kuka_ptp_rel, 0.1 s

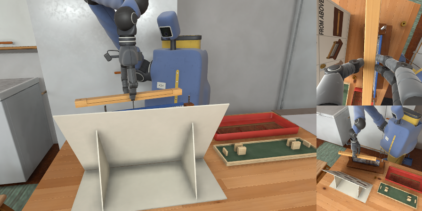R joints 146 11 -123 100 -62 50 -44, 687 31 1079, -1 0 -100, -78 -63 1, 26, tips 0 -24 176, 15 24 178, -15 24 178. Torso joints 450. Base. Camera 1318 403 1283, -87 -36 -33, -37 93 -2

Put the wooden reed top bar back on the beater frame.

PTP_REL {A1 0.14, A2 0.28, A3 0.87, A4 1.04, A5 -0.04, A6 -0.24, A7 1.11}
GRIP(10.8)
